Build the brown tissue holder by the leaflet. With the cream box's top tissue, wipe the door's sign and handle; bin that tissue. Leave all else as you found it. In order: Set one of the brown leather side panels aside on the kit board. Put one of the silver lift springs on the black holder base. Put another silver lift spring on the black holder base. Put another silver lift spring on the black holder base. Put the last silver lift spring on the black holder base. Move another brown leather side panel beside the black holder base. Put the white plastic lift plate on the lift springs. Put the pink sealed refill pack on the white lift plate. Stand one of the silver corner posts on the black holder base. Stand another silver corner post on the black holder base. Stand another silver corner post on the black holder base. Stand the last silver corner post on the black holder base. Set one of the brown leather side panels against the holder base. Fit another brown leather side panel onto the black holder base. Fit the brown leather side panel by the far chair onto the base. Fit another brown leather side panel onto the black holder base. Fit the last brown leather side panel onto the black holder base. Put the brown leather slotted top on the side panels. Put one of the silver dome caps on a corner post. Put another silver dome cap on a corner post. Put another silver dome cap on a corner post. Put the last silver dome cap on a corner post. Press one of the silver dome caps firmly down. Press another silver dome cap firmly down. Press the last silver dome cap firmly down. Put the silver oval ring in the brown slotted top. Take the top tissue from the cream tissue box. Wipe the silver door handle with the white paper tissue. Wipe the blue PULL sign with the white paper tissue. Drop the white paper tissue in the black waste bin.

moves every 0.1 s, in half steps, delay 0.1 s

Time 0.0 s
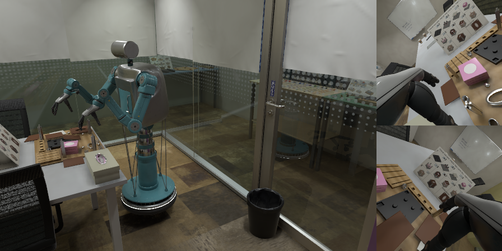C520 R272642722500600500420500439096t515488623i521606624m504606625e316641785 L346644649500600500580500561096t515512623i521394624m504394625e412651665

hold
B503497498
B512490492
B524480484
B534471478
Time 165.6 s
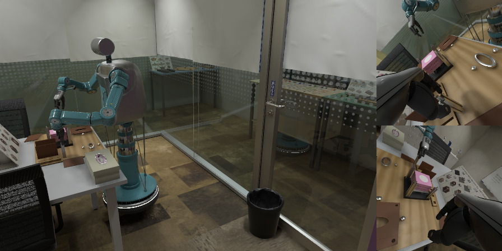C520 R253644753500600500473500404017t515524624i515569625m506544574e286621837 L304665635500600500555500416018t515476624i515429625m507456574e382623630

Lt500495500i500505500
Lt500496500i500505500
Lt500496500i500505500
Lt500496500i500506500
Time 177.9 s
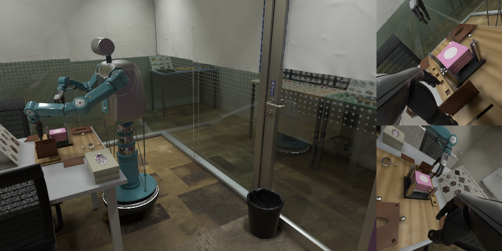C520 R253644753500600500473500404017t515524624i515569625m506544574e286621837 L264662650507599488549486414087t515503624i521404625m504399625e339611646

Lt500487500i500512500m500512500
Lt500487500i500512500m500512500
Lt500485500i500512500m500512500
Lt500488500i500512500m500512500
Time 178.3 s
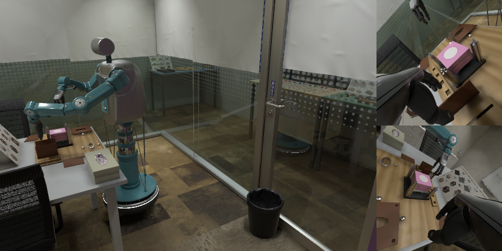C520 R253644753500600500473500404017t515524624i515569625m506544574e286621837 L264662650507599488549486414051t515485624i521421625m504416625e339611646

Lt500490500i500512500m500512500
Lt500491500i500507500m500512500
Lt500498500i500505500m500511500
Lt500497500i500503500m500505500
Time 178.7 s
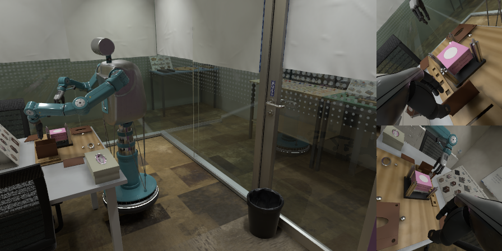C520 R253644753500600500473500404017t515524624i515569625m506544574e286621837 L264662650507599488549486414027t515474624i521432625m504431625e339611646

Lt500499500i500502500m500500499
Lt501492498i500505499m500501499
Lt500499500i500501500m500501500
Lt501495499i500504499m500503500
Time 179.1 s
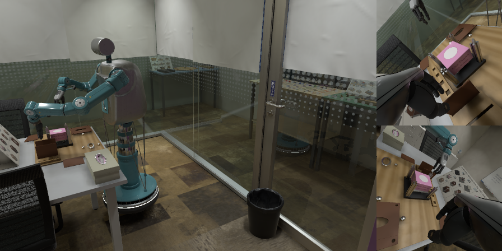C520 R253644753500600500473500404017t515524624i515569625m506544574e286621837 L264662650507599488549486414021t515470624i521436625m504433625e339611646

Lt500502501i500498501m500500501
Lm500501500
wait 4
L500502500
L500514500
L500528500502498500500
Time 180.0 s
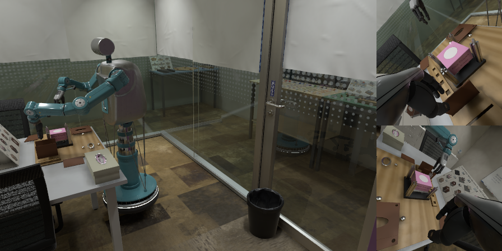C520 R253644753500600500473500404017t515524624i515569625m506544574e286621837 L264662650507599488549486414022t515471624i521435626m504435625e339611646

L500530500
L500526500
L500514502
L502506502
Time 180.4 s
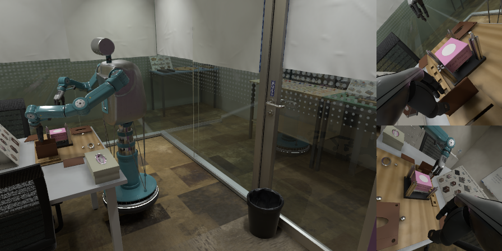C520 R253644753500600500473500404017t515524624i515569625m506544574e286621837 L264668650507599489549487414022t515471624i521435626m504435625e338613648

L500500500
hold
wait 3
Lt500495500i500507499m500504500
hold
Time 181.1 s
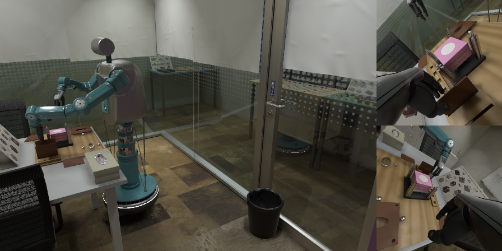C520 R253644753500600500473500404017t515524624i515569625m506544574e286621837 L264668650507599489549487414022t515471624i521435626m504435625e338613648

Lt500495500i500506500m500504500
Lt500495500i500505500m500505500
Lt500495500i500505500
Lt500495500i500506500m500505500
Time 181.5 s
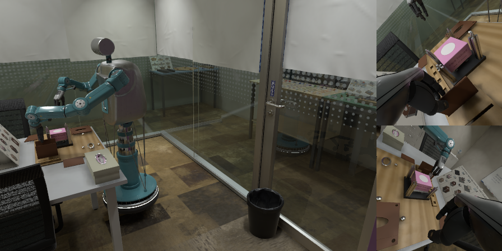C520 R253644753500600500473500404017t515524624i515569625m506544574e286621837 L264668650507599489549487414010t515466625i521442626m504439625e338613648

Lt500495500i500505500m500505500
Lt500499500i500502500m500505500
Lt500500499i500500499m500505500
Lt500494498i500505498m500500499
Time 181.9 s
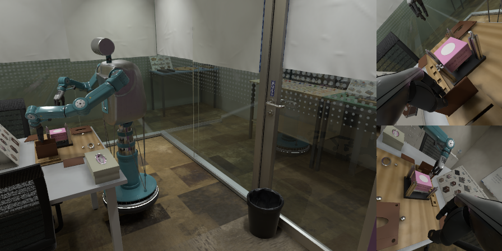C520 R253644753500600500473500404017t515524624i515569625m506544574e286621837 L264668650507599489549487414002t515463625i521446626m504445625e338613648

Lt501485495i500509497m500501498
Lt502478492i499513495m500503497
Lt502478492i498514494m500506497
L500488500i498515494
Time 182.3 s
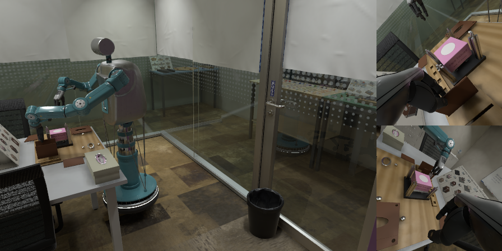C520 R253644753500600500473500404017t515524624i515569625m506544574e286621837 L264668650507599489549487414000t516461624i521447626m504445625e338613648

L498464502t502480492
L498438502
L498420502
L500412500
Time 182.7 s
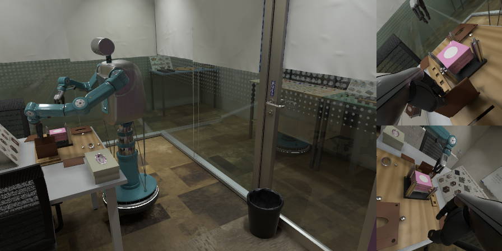C520 R253644753500600500473500404017t515524624i515569625m506544574e286621837 L264661650507599489549487414000t515460624i521447626m504446625e339611646

L500408500
L500412506500492500500
L499418514500476502500e509482479
L497434522502460504500
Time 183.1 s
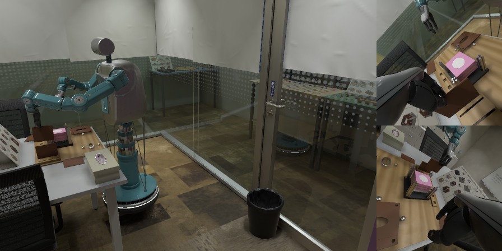C520 R253644753500600500473500404017t515524624i515569625m506544574e286621837 L264640651507599489553487416000t515460624i521447626m504446625e339605641

L496460530502450504500
L494484534502442504500
L494494536502440506500
L496498536502440506500
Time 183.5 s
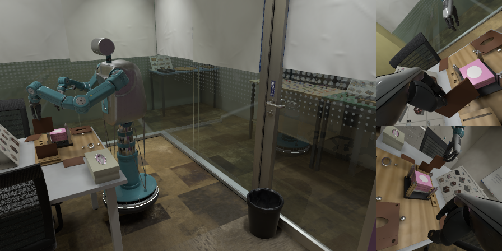C520 R253644753500600500473500404017t515524624i515569625m506544574e286621837 L263633657507599492577489438000t515460624i521447626m504446625e342608640

L496498536502440506500
L494498536502440506500
L494498536502440506500
L496498536502440506500
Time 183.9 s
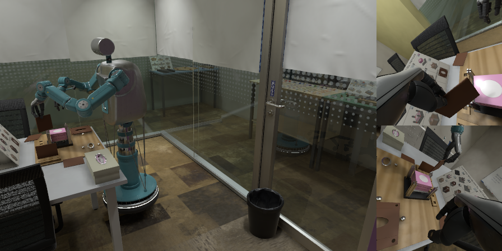C520 R253644753500600500473500404017t515524624i515569625m506544574e286621837 L262632664505600496597494477000t515460624i521447626m504446625e344613642

L496498536502440506500
L496498536502442504500
L494498536502442504500e473492526
L496500532500448504500e475478511
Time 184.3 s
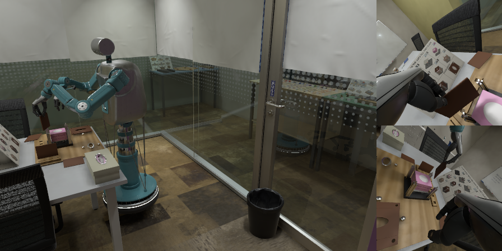C520 R253644753500600500473500404017t515524624i515569625m506544574e286621837 L261632673502600500597498525000t515460624i521447626m504446625e339616649

L497506524500458504500e478478505
L499510516500470504500e486486505
hold
hold
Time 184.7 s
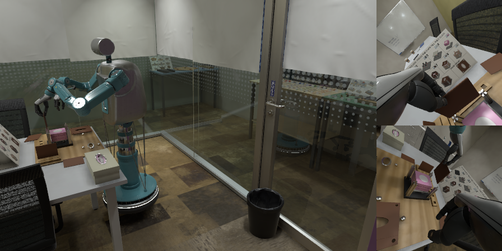C520 R253644753500600500473500404017t515524624i515569625m506544574e286621837 L260633678499600500586501551000t515460624i521447626m504446625e336613650

L500500500
hold
L500502500502500502500
L502510500505498510500
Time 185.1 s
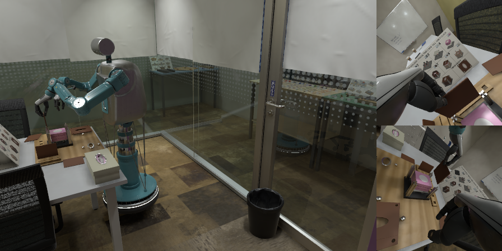C520 R253644753500600500473500404017t515524624i515569625m506544574e286621837 L260633678499600500586501551000t515460624i521447626m504446625e337613650

L502516500507496512500
L502518500
L500518500
L500516502
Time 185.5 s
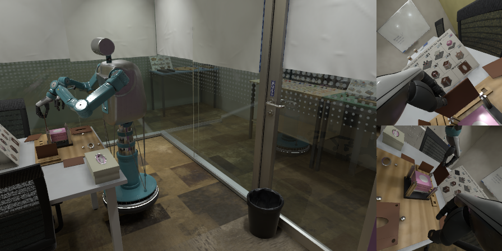C520 R253644753500600500473500404017t515524624i515569625m506544574e286621837 L260637678494600503585504552000t515460624i521447626m504446625e340617649

L500514500
L500512500
L500512500
L500512500
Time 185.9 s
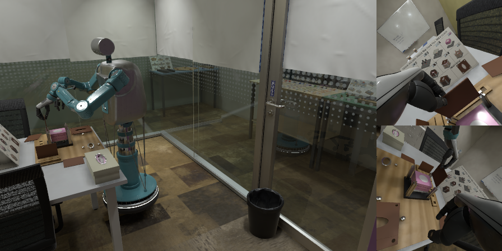C520 R253644753500600500473500404017t515524624i515569625m506544574e286621837 L260639678494600503585504552000t515460624i521447626m504446625e340618650

L502510500
hold
Lt503480492i499516493
hold
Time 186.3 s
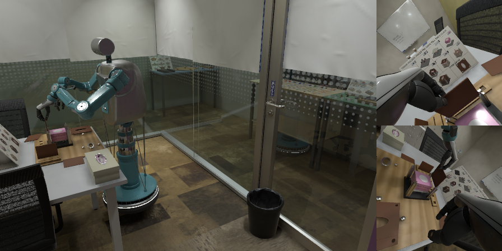C520 R253644753500600500473500404017t515524624i515569625m506544574e286621837 L260641678494600503585504552000t515460624i522447626m504446625e341619650

hold
hold
hold
L500518500
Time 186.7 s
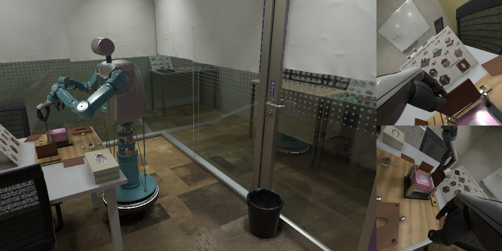C520 R253644753500600500473500404017t515524624i515569625m506544574e286621837 L260641678494600503585504552000t516461625i524448626m504445625e341619650

L500534500500498500500
L500542500
L500542500500498500500
L500542500
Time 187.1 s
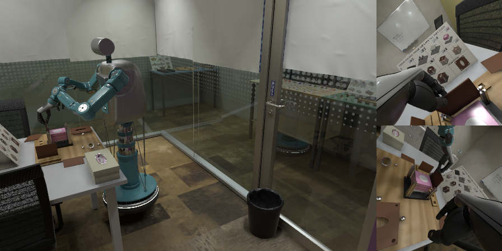C520 R253644753500600500473500404017t515524624i515569625m506544574e286621837 L260649678494600503584504553000t516461625i524448626m504445625e343622651

L502542500500498500500
L500540502t503480492i495516492e510510501
L500542500
L500540500
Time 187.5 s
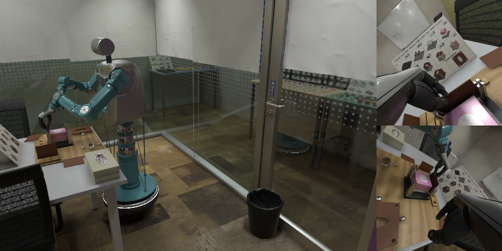C520 R253644753500600500473500404017t515524624i515569625m506544574e286621837 L260656678494600503584504554000t516462625i527450625m504445625e345624651

L500538502
L500524502
hold
Lt504477491i492514493
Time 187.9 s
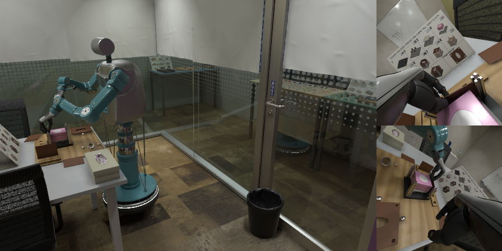C520 R253644753500600500473500404017t515524624i515569625m506544574e286621837 L260663678494600503584504554000t515462625i527451625m504446625e347627652

hold
L500500500
hold
Lt503488497i496508497m501503499
Lt500501500i500501500m500501500
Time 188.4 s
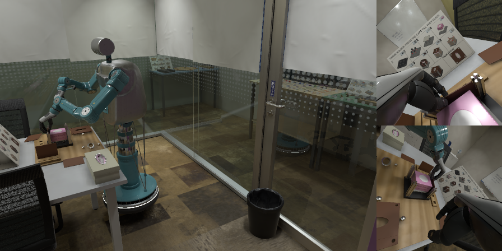C520 R253644753500600500473500404017t515524624i515569625m506544574e286621837 L260663678494600503584504554000t515462625i526450625m504446625e347627652

Li501499500m500499500
Lt500502499i501499499m499498499
Lt500502499i500498499m500498499
Lt500502500i500497500m500497500
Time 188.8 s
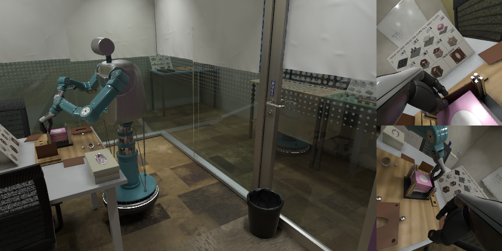C520 R253644753500600500473500404017t515524624i515569625m506544574e286621837 L260663678494600503584504554003t515464625i527448625m503443624e347627652

Lt500505500i499490500m500492501
Li497490500m500493501
Li496493500m500496500
Lt500501500m501501500
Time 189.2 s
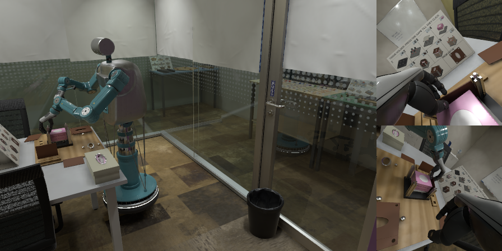C520 R253644753500600500473500404017t515524624i515569625m506544574e286621837 L260663678494600503584504554016t515469625i525439625m504436625e347627652

Li497500501
hold
hold
hold
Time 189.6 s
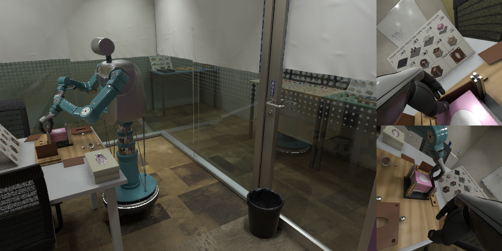C520 R253644753500600500473500404017t515524624i515569625m506544574e286621837 L260663678494600503584504554016t515469625i521437626m504438625e347627652

L500470500t500502500i500498500m500497500
L502444496500504500500i500497500
L509452475498524500500t500502500
L520478455498546498500
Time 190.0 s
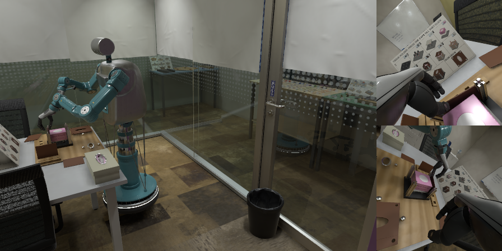C520 R253644753500600500473500404017t515524624i515569625m506544574e286621837 L261655676494600503588504548021t515471625i521435626m504435625e347624649

L525492441498558500500e556472423
L525498439498560500500
L527504438498562498500
L527504438500562498500
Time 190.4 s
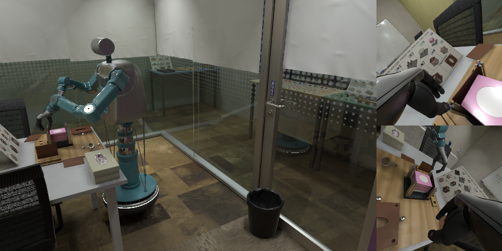C520 R253644753500600500473500404017t515524624i515569625m506544574e286621837 L266654665496600503599504512021t515471625i521435626m504435625e356620637

L525502437500562500500
L525502439498560500500
L525502439498560500500
L525502439498562498500
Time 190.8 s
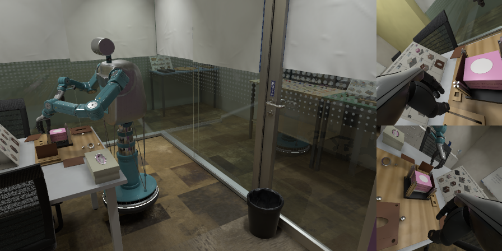C520 R253644753500600500473500404017t515524624i515569625m506544574e286621837 L271655652498600503595503468021t515471625i521435626m504435625e364613628

L525502439498562498500
L525504441498562500500
L525506441498562500500
L523510445498558500500
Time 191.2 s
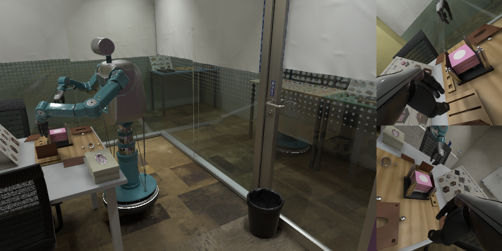C520 R253644753500600500473500404017t515524624i515569625m506544574e286621837 L278656637499600502567502426022t515471625i521435626m504435625e362608627

L518528461498544500500
L511542475498528498500
L505532488498514498500
hold
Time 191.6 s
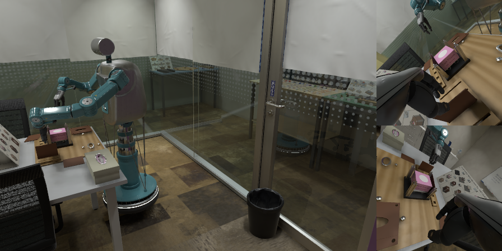C520 R253644753500600500473500404017t515524624i515569625m506544574e286621837 L280662631500600502549502413022t515471625i521435626m504435625e355608630

hold
hold
hold
L500502500
L500514498
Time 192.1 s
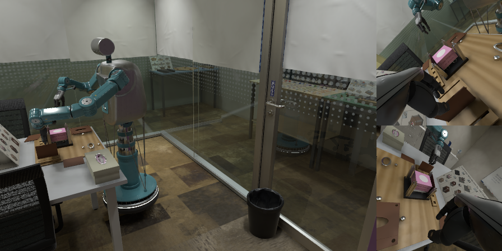C520 R253644753500600500473500404017t515524624i515569625m506544574e286621837 L280662631500600501548501412022t515471625i521435626m504435625e355608630

L500528498
L500530500
L500524500
L500512500498500502500
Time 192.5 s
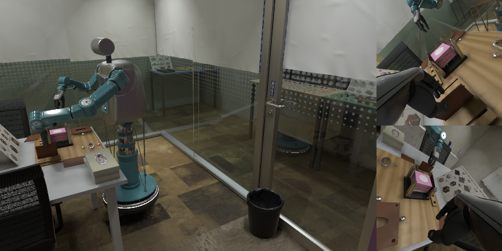C520 R253644753500600500473500404017t515524624i515569625m506544574e286621837 L280666631500600502548501413022t515471625i521435626m504435625e354609631

hold
hold
hold
Lt500496500i500505500m500503500
Lt500494500i500507500m500505500
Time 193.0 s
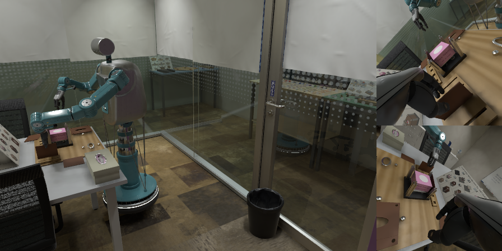C520 R253644753500600500473500404017t515524624i515569625m506544574e286621837 L280668631499600501548501412022t515471625i521435626m504435625e354610631

Lt500494500i500507499
Lt500494500i500507499m500505500
Lt500495500i500506500m500505500
Lt500495500m500505500
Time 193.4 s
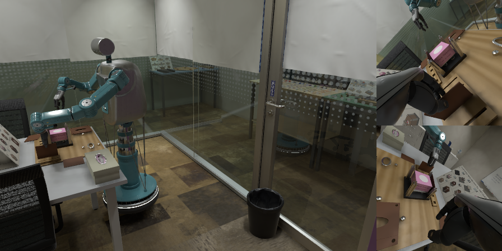C520 R253644753500600500473500404017t515524624i515569625m506544574e286621837 L280668631499600501548501412009t515465625i521442625m504440625e354610632

Lt500495500i500505500m500505500
Lt500499499i500501499m500505500
Lt500498499i500503499m500503500
Lt501489497i499507498m500501499
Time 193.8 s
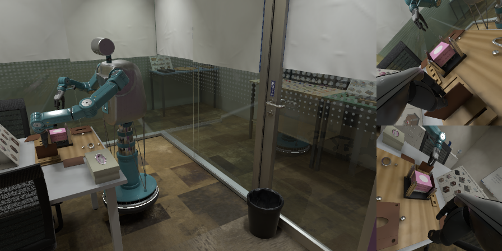C520 R253644753500600500473500404017t515524624i515569625m506544574e286621837 L280668631499600501548501413002t515462625i521446626m504446626e354610631

Lt502481494i499511496m500503498
Lt502476491i499514494m500505497
Lt502478491i499515493m500506496
L500498500m500507496
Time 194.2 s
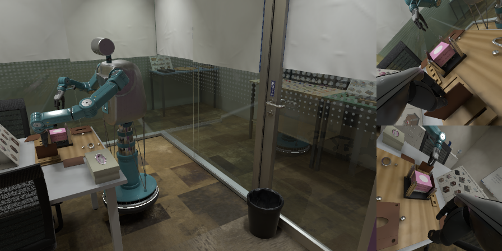C520 R253644753500600500473500404017t515524624i515569625m506544574e286621837 L280668631499600501548501413000t515460625i521447626m504446626e354610631

L500478500
L500454504i497515494
R500500500 L499438526
L499434554
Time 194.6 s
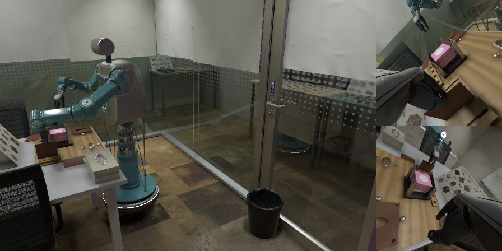C520 R253644753500600500473500404017t515524624i515569625m506544574e286621837 L280663631499600501548501413000t515460625i522447626m504446625e355609630

L498434574500498500500e519486483
L499436582
L499438584
L499438584
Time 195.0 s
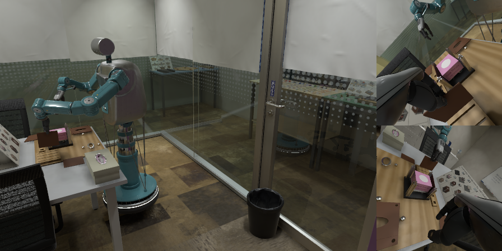C520 R253644753500600500473500404017t515524624i515569625m506544574e286621837 L280649645499600500549500413000t515460625i520446626m504446625e359606627

L497438584500500498500
L497438584500498498500
L499440584
L498448578
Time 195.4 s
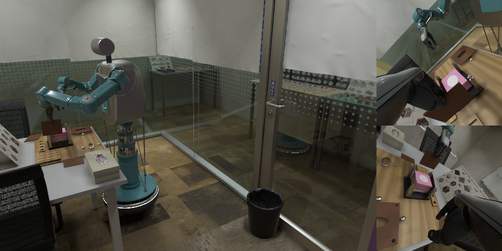C520 R253644753500600500473500404017t515524624i515569625m506544574e286621837 L279636663500600499550500413000t515460625i520446626m504446625e356603627

L499484560
L500516536
L501522516
hold
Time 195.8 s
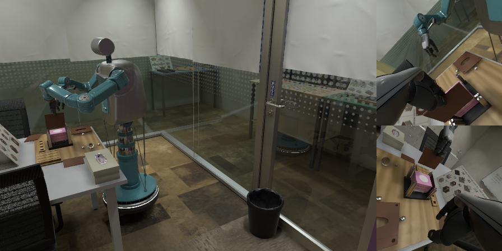C520 R253644753500600500473500404017t515524624i515569625m506544574e286621837 L279632676500600500550499414000t515460625i520446626m504446625e352603629

hold
hold
L500508498506502500500
L500516496510504497500
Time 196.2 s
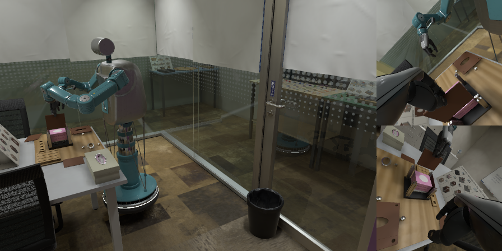C520 R253644753500600500473500404017t515524624i515569625m506544574e286621837 L279633677500600501550501413000t515460625i520446626m504446625e353604630

L502520496508502498500
L500518500
L500516500
L500516500
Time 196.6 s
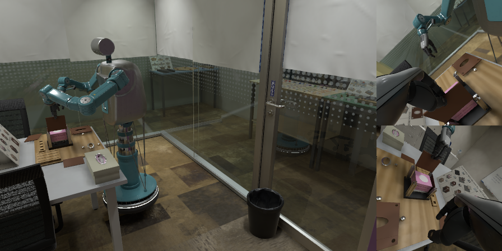C520 R253644753500600500473500404017t515524624i515569625m506544574e286621837 L279637677501600505549504413000t515460625i519446626m504446625e353606630

L500514500t502479492i500516493m501506497
L500512500
L500510500
L500512500
